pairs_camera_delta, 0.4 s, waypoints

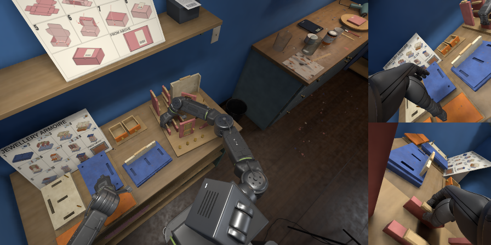R -112 25 1159, -3 52 85, -88 39 -28, 6, tips 12 29 104, 18 47 105, 6 47 105, -8 33 49, -18 33 44. L -310 280 783, -3 53 85, 60 69 -40, 81, tips 13 10 103, 18 -89 104, 3 -90 105, -11 -90 102, -24 -88 86. Base. Camera 1069, 4 -53 -85

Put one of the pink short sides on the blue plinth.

R: position x=+2 y=-12 z=-59 rotation rx=+0.0 ry=-0.2 rz=-0.5 grip=-6 thumb thumb_x=+6 thumb_y=+34 thumb_z=-19 index index_x=-2 index_y=-19 index_z=-10 middle middle_x=-2 middle_y=-17 middle_z=-10 ring ring_x=+0 ring_y=+1 ring_z=-2 little little_x=+0 little_y=+1 little_z=-1 | L: position x=+0 y=+0 z=+0 rotation rx=+0.0 ry=+0.0 rz=+0.0 | base forward=+0 left=+0 turn_left=+0.0
